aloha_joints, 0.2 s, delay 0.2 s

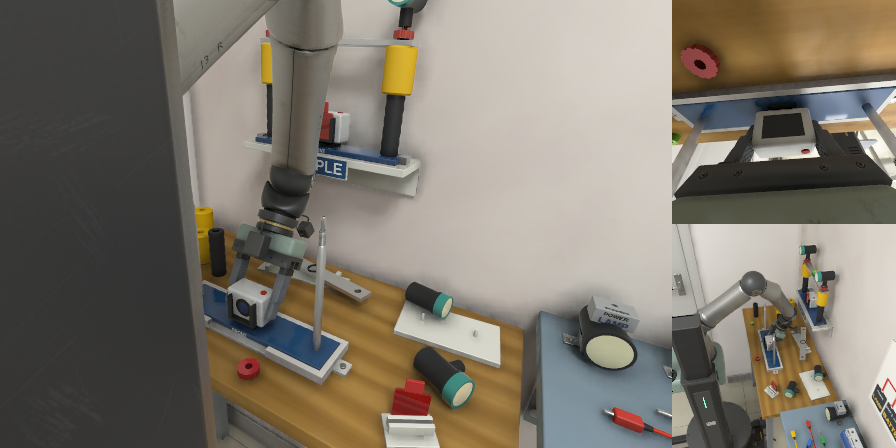R joints 107 43 31 112 -16 61 -155, 105 -363 51, 0 50 -87, -100 1 0, 72. Torso joints 517. Base. Camera -215 -5 394, 41 -83 -38, -88 -47 7
[1.859, 0.756, 0.533, 1.947, -0.284, 1.064, -2.711, 0.65, 0.517, 0.000, 0.000, 0.000]

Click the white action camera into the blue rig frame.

[1.860, 0.754, 0.534, 1.947, -0.283, 1.066, -2.711, 0.80, 0.517, 0.000, 0.000, 0.000]
